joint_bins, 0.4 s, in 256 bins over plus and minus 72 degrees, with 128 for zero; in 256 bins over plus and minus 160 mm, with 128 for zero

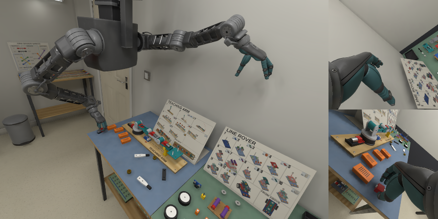R joints -44 35 -67 101 -75 -67 113, -57 -118 883, -1 0 -100, 100 -10 -1, 32, tips 15 24 124, 24 71 125, 6 70 125, -10 40 66. L joints 95 -7 -63 27 34 -73 28, 790 54 1452, 14 25 -96, -99 2 -14, 96, tips 15 12 123, 21 -106 124, 4 -106 125, -13 -107 122. Torso joints 624. Base. Camera 771 -719 1591, -40 78 -47, 86 50 10

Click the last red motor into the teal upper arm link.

128 128 128 127 128 128 128 73 128 131 128 128 125 128 128 125 128 128 128 128 128 128 128 128 128 128 128 255 128 128 128 128 128 128 128 128 128 128 128 128 128 128 128 128
